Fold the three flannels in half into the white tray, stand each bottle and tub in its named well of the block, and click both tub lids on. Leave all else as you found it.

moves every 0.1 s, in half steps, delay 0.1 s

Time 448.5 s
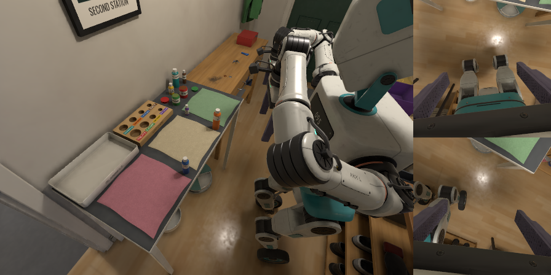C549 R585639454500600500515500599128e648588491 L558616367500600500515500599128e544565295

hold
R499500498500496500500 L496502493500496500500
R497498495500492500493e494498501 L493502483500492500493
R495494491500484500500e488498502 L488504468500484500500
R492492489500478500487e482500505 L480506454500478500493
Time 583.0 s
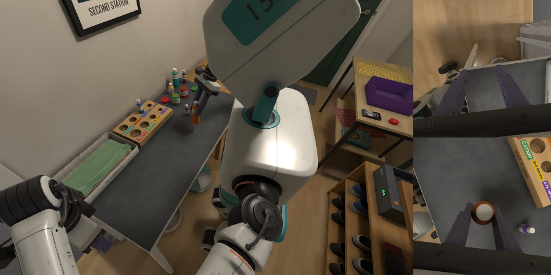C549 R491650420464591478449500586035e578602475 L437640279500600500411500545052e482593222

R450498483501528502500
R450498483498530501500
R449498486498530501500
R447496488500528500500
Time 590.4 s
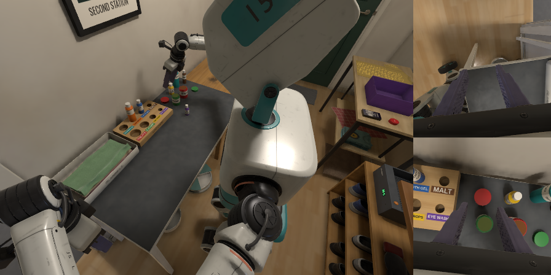C549 R457648480466593517545500589054e555597476 L437640279500600501411500545052e482594222

R528502575
R525502574e523500500
R522502571
R521504567
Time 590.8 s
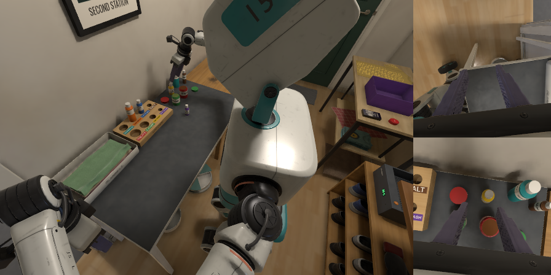C549 R463649497466593517545500589054e560598477 L437640279500600500411500545052e482593222

R520506563
R516504560
R512504553
R504508547
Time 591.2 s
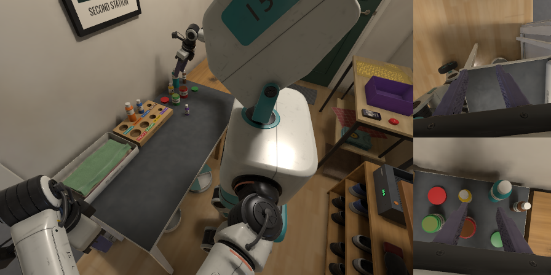C549 R467650510466593517545500589054e560598477 L437640279500600500411500545052e482593222

R483524544
R464540542
R460550533
R467548522
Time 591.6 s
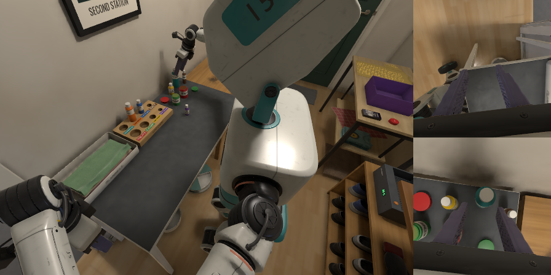C549 R462656520467593517545500589054e551599476 L437640279500600500411500545052e482593222

R477540512e471500495
R483530506
R491514503
hold
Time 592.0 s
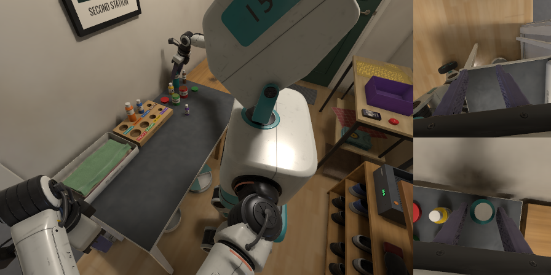C549 R458664522467593517545500589054e547599476 L437640279500600500411500545052e482594222

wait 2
R500500500500500500460
R500500500500500500460
R500500500500500500460
hold
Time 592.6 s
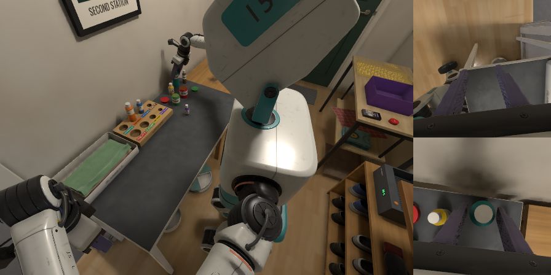C549 R458664522466593517545500589041e547599476 L437640279500600500411500545052e482594222

R500500500500500500490
R500500500500500500490
R500500500500500500490
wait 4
R500488500
R500472500
R502454499
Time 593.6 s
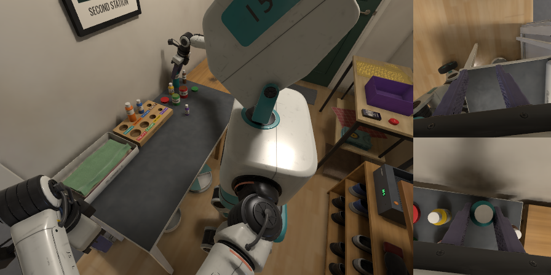C549 R458663522466593517545500589040e547599476 L437640279500600500411500545052e482594223

R503442497
R509430490
R513428483
R518442477
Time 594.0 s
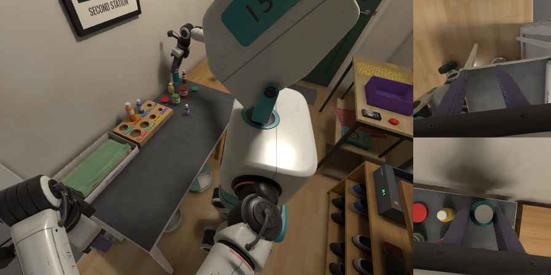C549 R459649521466593517545500589040e549596476 L437640279500600500411500545052e482594223

R515462470
R511476452
R510482435
R506488424
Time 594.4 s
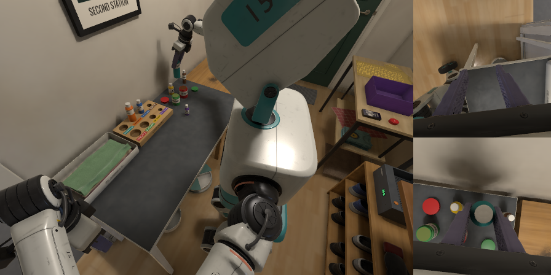C549 R462641512466592518545499589040e555595476 L437640279500600500411500545052e482594223

R501492422
R494498426
R489500430e497490499
R482502430
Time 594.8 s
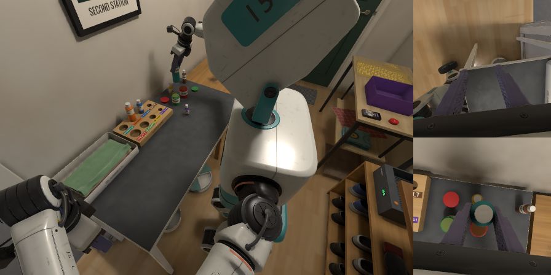C549 R461640496466592518545499589040e557595476 L437640279500600500411500545052e482594223

R480502431
R479504433
R475504434
R473504433
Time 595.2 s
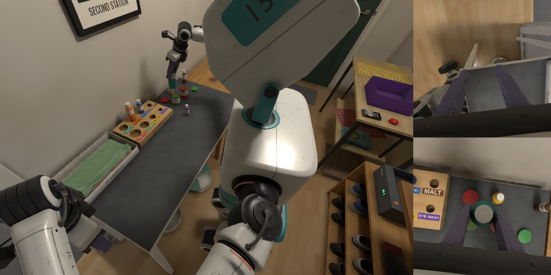C549 R457641481466593518545500589040e552594476 L437640279500600500411500545052e482594222

R473504433
R473504435
R473504435e461488490
R475504434e460484488
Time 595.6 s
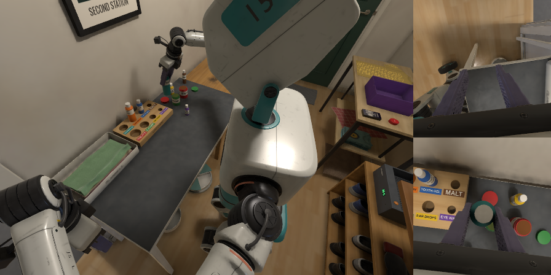C549 R451642466467593518545499589040e543591474 L437640279500600500411500545052e482594222

R475504434e459484486
R473504433498500501500
R471506434
R471506434
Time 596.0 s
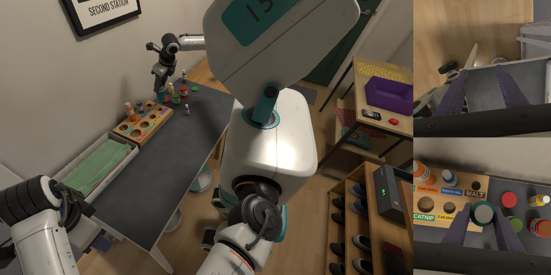C549 R445643452467593517545500589040e534589471 L437640279500600500411500545052e482594222

R472506436
R472506436
R470508436e450488471
R466508438
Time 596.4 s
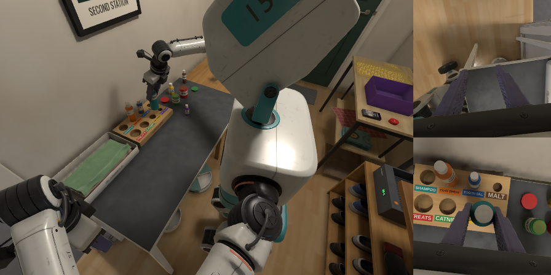C549 R438645437467593517546500589040e522587465 L437640279500600500411500545052e482594223

R467506440
R465508442
R462506443
R459508442
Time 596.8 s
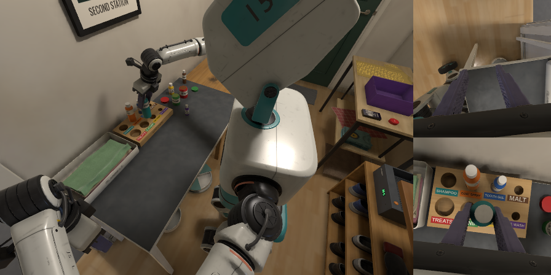C549 R430647424467593517546500589040e511586457 L437640279500600500411500545052e482594222

R456508441e451494451
R451508445
R444506454
R439510477
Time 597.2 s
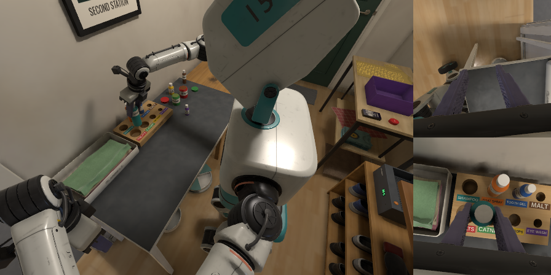C549 R420649412467593517546500589040e500586445 L437640279500600500411500545052e482594223

R437510501
R440510516
R449512524
R468516517
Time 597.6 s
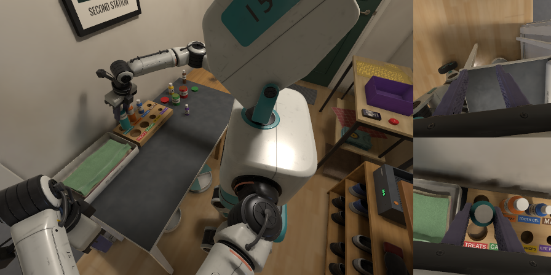C549 R406651412467593517545500589040e494590438 L437640279500600500411500545052e482594223

R489520506
R499512503
R501504502
hold
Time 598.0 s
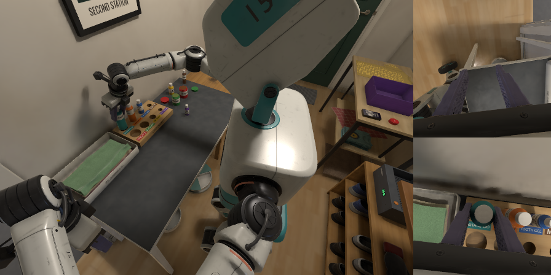C549 R404654414466593517545500589040e493592437 L437640279500600500411500545052e482594223

hold
R502500499
R502502499
R500506500
R500510500
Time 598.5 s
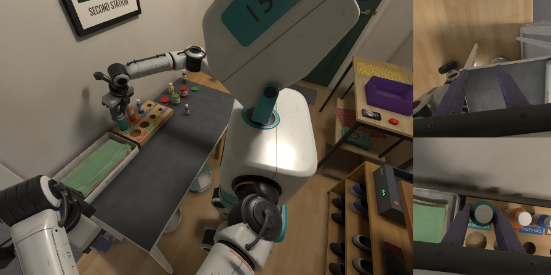C549 R404655414466593517545500589040e493592438 L437640279500600500411500545052e482594222

R500510500
R500510500
R500510500
R500510500e499494498
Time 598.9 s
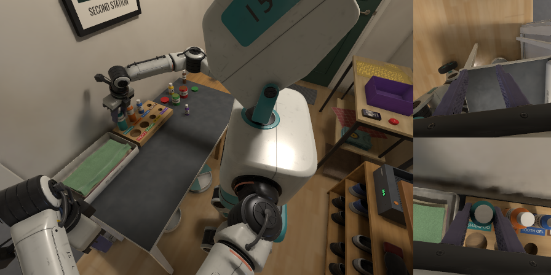C549 R404657414466593517545500589040e493593438 L437640279500600500411500545052e482594222

R500510500e499494498
R500508500e501504502
R502510499
R500510500
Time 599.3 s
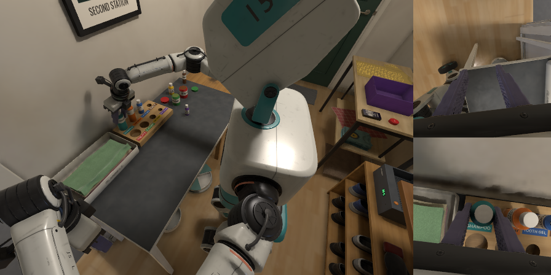C549 R404660414466593517545500589040e493593438 L437640279500600500411500545052e482593222

R500508500
R500504500
hold
hold
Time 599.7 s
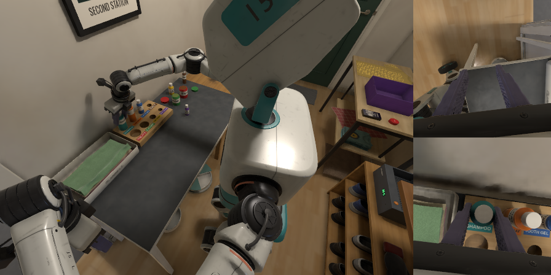C549 R404661414466593517545500589040e493594438 L437640279500600500411500545052e482593222

R500500500500500500512
hold
hold
hold
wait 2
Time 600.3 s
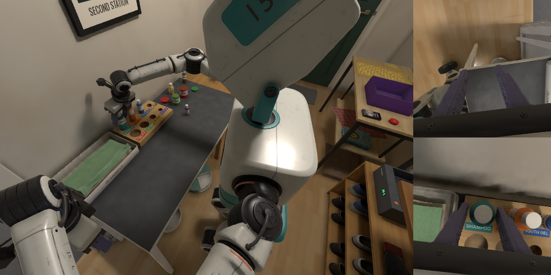C549 R404661414466593517545500589052e493594438 L437640279500600500411500545052e482593222

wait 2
R507490496
R516478490
R527466486
R539462484
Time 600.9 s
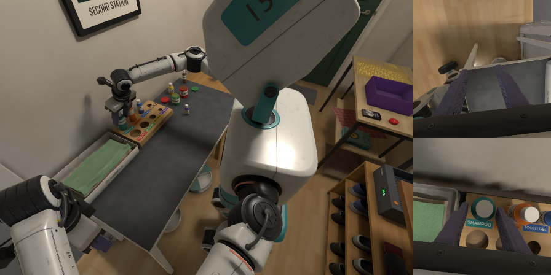C549 R406658412466593517545500589052e493593439 L437640279500600500411500545052e482593222

R553466482
R560476484500500500495e524474528
R558486503
R552492529499500498491
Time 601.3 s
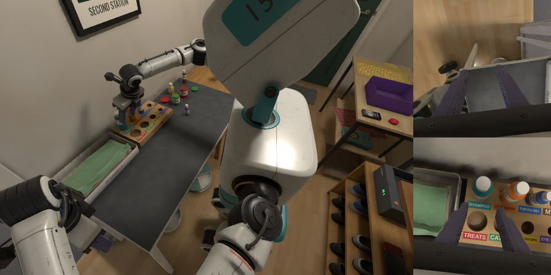C549 R419651410465592517545500589051e500587446 L437640279500600501411500545052e482594222

R549496551
R548498566499500498497
R544498574
R543500576
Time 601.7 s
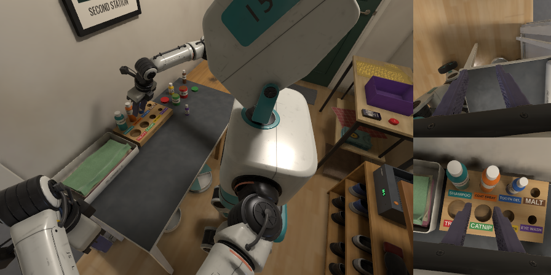C549 R430650423466592517545501589040e512588458 L437640279500600501411500545052e482594222

R541500570501502497500e557502542
R541500564501504497500e555500536
R540500562500504500500e553504532
R541502564500506500500
